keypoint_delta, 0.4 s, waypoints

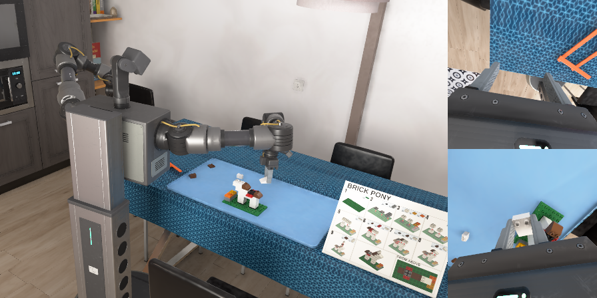R 265 897 1685, 1 100 0, 18 0 -98, 30. L -527 838 2054, 0 100 0, 83 0 -55, 85. Base. Camera 1025, 3 41 91, 100 -7 0

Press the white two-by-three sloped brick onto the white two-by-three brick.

R392471492525499487474500514 L500500499 B500500500
